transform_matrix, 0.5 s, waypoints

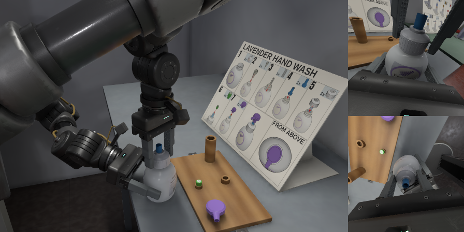R 434 -131 105, 0 0 -100, -96 -29 0, 54. L 439 -135 38, 62 -74 -26, -77 -64 0, 91. Base. Camera 145 -658 500, 48 76 -44, 85 -53 -1
right matrix: 0.287 -0.958 0.001 0.434 -0.958 -0.287 0.000 -0.131 0.000 -0.001 -1.000 0.105; gripper: 0.054
left matrix: 0.165 -0.766 0.621 0.439 -0.195 -0.643 -0.740 -0.135 0.967 0.001 -0.256 0.038; gripper: 0.091
base: 0.000 0.000 0.000

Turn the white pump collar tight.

right matrix: 0.232 -0.973 0.002 0.434 -0.973 -0.232 0.000 -0.131 0.000 -0.002 -1.000 0.105; gripper: 0.045
left matrix: 0.167 -0.766 0.621 0.439 -0.197 -0.643 -0.740 -0.135 0.966 0.001 -0.258 0.037; gripper: 0.082
